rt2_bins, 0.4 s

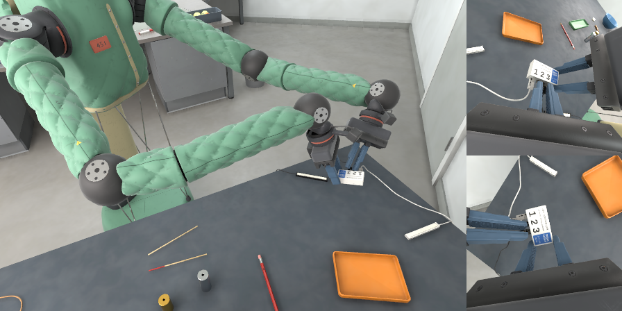R 994 -72 884, 42 5 -91, 11 -99 0, 34. L 1025 -33 896, -10 -73 -68, -96 -10 25, 9. Camera 1057 -696 1471, -40 64 -65, 88 48 -7

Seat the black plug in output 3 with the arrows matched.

0 128 128 128 128 128 128 188 128 128 128 128 128 128 226
